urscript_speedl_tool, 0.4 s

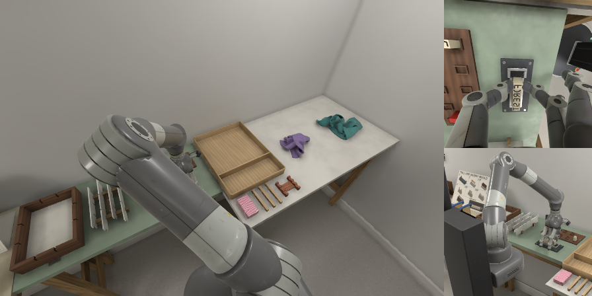R -177 783 532, 3 100 -6, 48 -6 -87, 14, tips 0 -20 175, 30 94 176, 0 17 178, -30 95 176. Camera 1702, 0 72 69, 100 0 0

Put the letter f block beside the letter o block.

speedl(in_tool([-0.006, -0.001, 0.024, 0.00, 0.00, 0.00]), a=5)
rq_move(254)
set_thumb([0.000, 0.000, 0.000])
set_index([0.000, 0.000, 0.000])
set_middle([0.000, 0.000, 0.000])
set_ring([0.000, 0.000, 0.000])
